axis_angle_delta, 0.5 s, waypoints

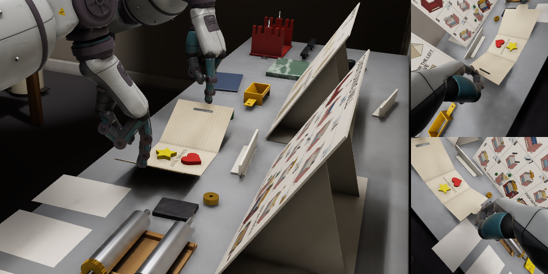R 573 210 908, -30 -28 -91, 70 58 -41, 0, tips 44 96 117, 40 136 150, 7 50 80. L 425 622 906, -35 6 -94, -93 13 35, 0, tips 44 -96 117, 40 -136 150, 7 -49 80. Camera 1214 -277 1299, -58 70 -42, 76 65 4

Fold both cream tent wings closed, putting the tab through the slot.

right position: 0.0 0.1 -0.3; rotation: 0.21 0.44 0.87 1.2; thumb: 0.0 0.0 0.0; index: 0.6 0.3 -0.2; middle: 0.0 0.0 0.1
left position: 0.0 0.0 -0.2; rotation: -0.60 0.21 -0.77 1.0; thumb: 0.0 0.0 0.0; index: 0.5 -0.6 -0.3; middle: 0.0 0.0 0.0
